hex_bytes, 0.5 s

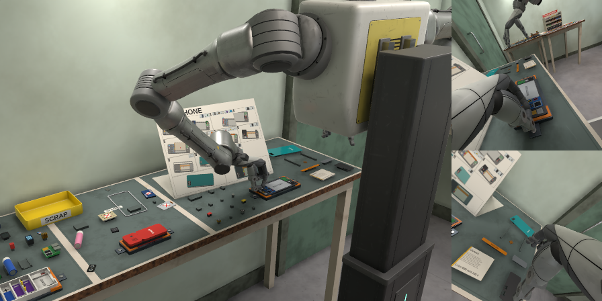R 444 566 1569, 0 100 0, -63 0 77, 104, tips 9 -10 133, 25 112 135, 7 113 135, -11 113 131. L 136 673 1347, 29 95 -10, -66 13 -74, 0, tips 18 -41 122, 19 -59 124, 7 -47 77, -11 -43 68. Base. Camera 697, 1 37 93, 100 -2 0

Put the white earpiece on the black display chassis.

8008008008008008000008008008008008008008008008008008008007D080682882A71280EFFF800800800800800800800800800800800800800800800
